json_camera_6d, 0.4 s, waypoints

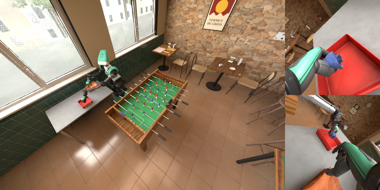R -1083 -175 1968, 2 81 59, -15 58 -80, 41, tips 15 8 125, 15 85 126, 6 44 75, -10 40 66, -21 39 59. L -1103 122 1823, 3 68 73, 69 -54 48, 13, tips 15 -33 125, 21 -62 126, 4 -60 125, -13 -56 122, -28 -57 109. Base. Camera 1436, -6 -67 -74
{"right": {"position": [-1.083, -0.175, 1.968], "rotation": [0.988, 0.069, -0.136, -0.151, 0.583, -0.798], "gripper": 0.041, "thumb": [0.015, 0.008, 0.125], "index": [0.015, 0.085, 0.126], "middle": [0.006, 0.044, 0.075], "ring": [-0.010, 0.040, 0.066], "little": [-0.021, 0.039, 0.059]}, "left": {"position": [-1.103, 0.122, 1.823], "rotation": [-0.725, -0.486, 0.488, 0.688, -0.545, 0.479], "gripper": 0.013, "thumb": [0.015, -0.033, 0.125], "index": [0.021, -0.062, 0.126], "middle": [0.004, -0.060, 0.125], "ring": [-0.013, -0.056, 0.122], "little": [-0.028, -0.057, 0.109]}, "base": [0.000, 0.000, 0.000]}

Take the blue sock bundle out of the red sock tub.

{"right": {"position": [-1.083, -0.175, 1.968], "rotation": [0.988, 0.070, -0.137, -0.151, 0.583, -0.798], "gripper": 0.041, "thumb": [0.015, 0.008, 0.125], "index": [0.015, 0.085, 0.126], "middle": [0.006, 0.043, 0.075], "ring": [-0.010, 0.040, 0.066], "little": [-0.021, 0.039, 0.059]}, "left": {"position": [-1.104, 0.106, 1.805], "rotation": [-0.728, -0.483, 0.486, 0.685, -0.549, 0.479], "gripper": 0.009, "thumb": [0.015, -0.035, 0.124], "index": [0.021, -0.060, 0.125], "middle": [0.004, -0.059, 0.124], "ring": [-0.013, -0.055, 0.122], "little": [-0.028, -0.058, 0.109]}, "base": [0.000, 0.000, 0.000]}
